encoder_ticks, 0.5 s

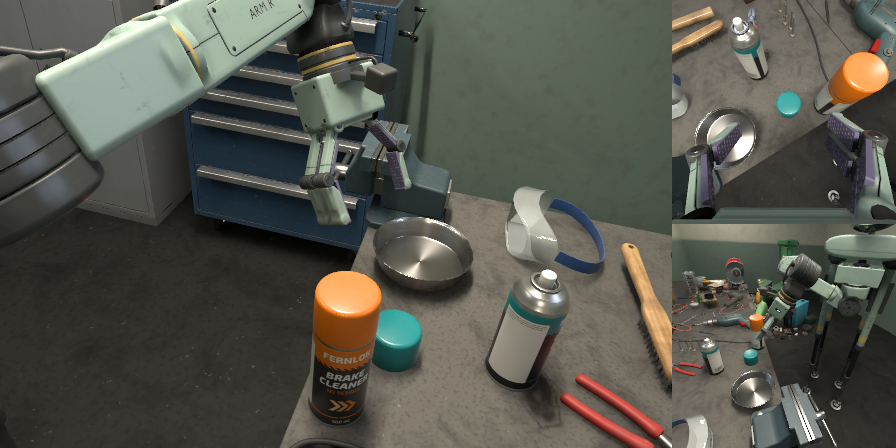R joints 82 112 -74 115 88 -105 -71, 642 -248 188, 13 -49 -86, -97 -24 -1, 102. Torso joints 592. Camera 340 -662 522, 43 68 -59, 87 -49 7
2977,3325,1211,3357,3048,851,1240,102,592

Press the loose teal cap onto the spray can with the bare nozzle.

3019,3285,1169,3392,2990,896,1204,102,592
